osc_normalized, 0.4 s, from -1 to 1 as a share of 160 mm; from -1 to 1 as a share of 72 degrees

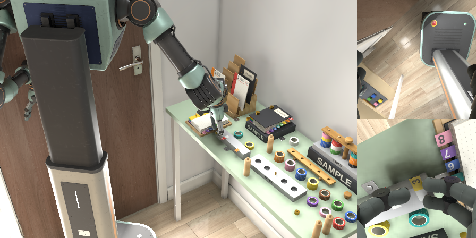R 286 -475 42, 6 -8 -100, 94 35 3, 13, tips 0 -16 129, 12 15 130, -12 15 131. L 139 242 139, -1 1 -100, -2 -100 -1, 126, tips 0 75 145, 12 -74 147, -12 -74 147. Base. Camera -1242 -590 1206, 80 15 -58, 17 -98 -2

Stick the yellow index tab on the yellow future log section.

[0.005, -0.002, -0.076, -0.006, -0.010, -0.011, 0.79, 0.000, 0.000, 0.000, 0.000, 0.000, 0.000, 0.000, 0.000, 0.000, 0.000, 0.000, 0.000, 0.000, 0.000, 0.000, -1.00, 0.000, 0.000, 0.000, 0.000, 0.000, 0.000, 0.000, 0.000, 0.000, 0.000, 0.000, 0.000]
